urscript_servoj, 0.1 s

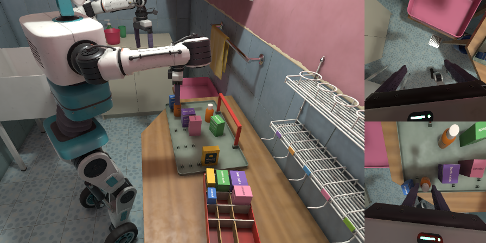R joints 100 37 -112 106 -87 72 106, 439 -160 98, 0 0 -100, -65 -76 0, 43. L joints 96 44 -85 85 -87 99 -138, 521 257 226, 0 0 -100, 0 -100 0, 128. Torso joints 387. Base. Camera -160 -888 687, 52 60 -61, 76 -65 2
servoj([1.7381, 0.6499, -1.9565, 1.8414, -1.5133, 1.2621, 1.8587]) # right
rq_move(170) # right
servoj([1.6674, 0.7602, -1.4836, 1.4845, -1.5135, 1.7296, -2.4082]) # left
rq_move(0) # left
set_torso([0.387])
set_base([0.000, 0.000, 0.0000])

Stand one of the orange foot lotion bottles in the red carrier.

rq_move(226) # right
set_base([0.000, 0.000, 0.0004])
